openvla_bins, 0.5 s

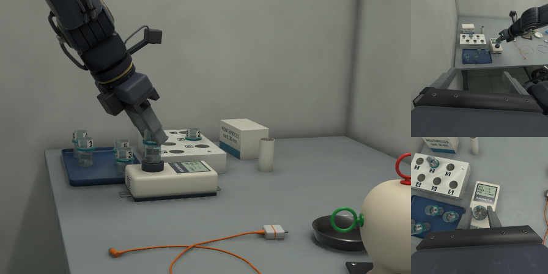R -90 -5 1024, 42 75 51, 59 21 -78, 35. L -492 -210 1071, 80 55 24, 14 21 -97, 110. Camera 343, 3 -97 -23

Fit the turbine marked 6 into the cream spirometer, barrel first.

128 133 129 128 128 128 57 128 128 128 128 128 128 255
